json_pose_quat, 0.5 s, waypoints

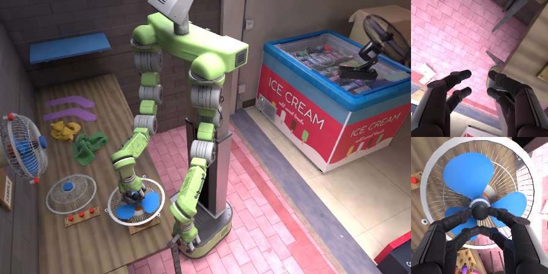R 459 138 181, 0 0 -100, -83 56 0, 21, tips 18 -17 146, 18 20 146, -18 5 141, -18 -5 141. L 410 424 124, 0 -1 -100, 13 -99 1, 30, tips 18 23 147, 18 -23 147, -18 -23 146, -18 23 147. Base. Camera 717 860 1196, -51 -53 -68, -72 69 0
{"right": {"position": [0.459, 0.138, 0.181], "rotation": [0.002, 0.468, -0.884, 0.001], "gripper": 0.021, "thumb": [0.018, -0.017, 0.146], "index": [0.018, 0.020, 0.146], "middle": [-0.018, 0.005, 0.141], "ring": [-0.018, -0.005, 0.141]}, "left": {"position": [0.410, 0.424, 0.124], "rotation": [0.003, 0.998, 0.065, -0.002], "gripper": 0.030, "thumb": [0.018, 0.023, 0.147], "index": [0.018, -0.023, 0.147], "middle": [-0.018, -0.023, 0.146], "ring": [-0.018, 0.023, 0.147]}, "base": [0.000, 0.000, 0.000]}

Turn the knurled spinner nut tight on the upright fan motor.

{"right": {"position": [0.463, 0.117, 0.182], "rotation": [0.001, -0.089, -0.996, 0.003], "gripper": 0.006, "thumb": [0.018, 0.011, 0.131], "index": [0.018, -0.023, 0.120], "middle": [-0.018, -0.021, 0.124], "ring": [-0.018, 0.021, 0.124]}, "left": {"middle": [-0.018, -0.023, 0.147]}}
